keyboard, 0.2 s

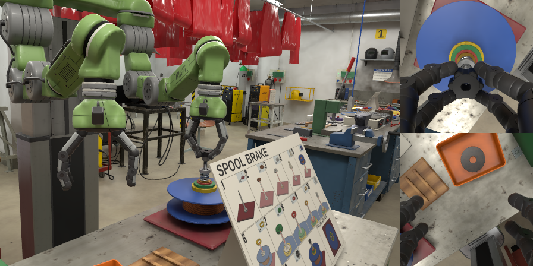R -177 204 585, 3 100 -9, -96 0 -28, 96, tips 18 -56 147, 18 56 147, -18 56 147, -18 -56 146. L 27 204 841, 0 100 0, -98 0 21, 17, tips 19 16 146, 18 -17 146, -18 -17 146, -18 17 146. Base. Camera 1254, 1 18 98, 100 -5 0

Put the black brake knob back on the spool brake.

L> f5 x15
